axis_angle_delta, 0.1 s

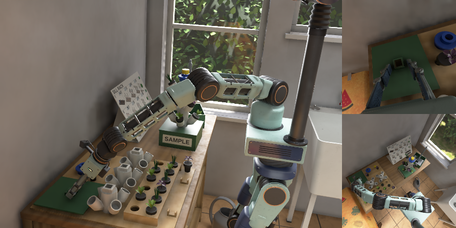R 696 401 47, 57 -1 -82, -1 -100 0, 54. Base. Camera 131 1395 790, 20 -91 -36, -97 -23 5

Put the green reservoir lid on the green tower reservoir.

position: 0.0 0.0 0.0; rotation: 0.90 0.43 -0.03 0.4; gripper: 1.4
base: 0.0 0.0 0.0
